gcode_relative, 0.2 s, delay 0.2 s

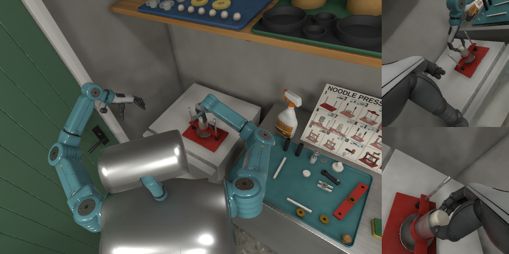R 617 -130 96, 1 -1 -100, 94 34 1, 31, tips 16 23 124, 24 68 125, 7 68 125. L 552 198 271, 0 0 -100, -50 86 0, 96, tips 15 12 123, 21 -106 124, 4 -106 125. Base. Camera -199 -162 986, 65 8 -76, -5 -99 -15

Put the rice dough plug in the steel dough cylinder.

T1 G91 G1 X0.0 Y0.0 Z-0.3 A0.0 B0.0 C0.0 S28.9
T1 M100 (thumb) -1.3 -6.9 1.0
T1 M100 (index) 0.5 2.9 0.8
T1 M100 (middle) 0.0 1.0 0.5
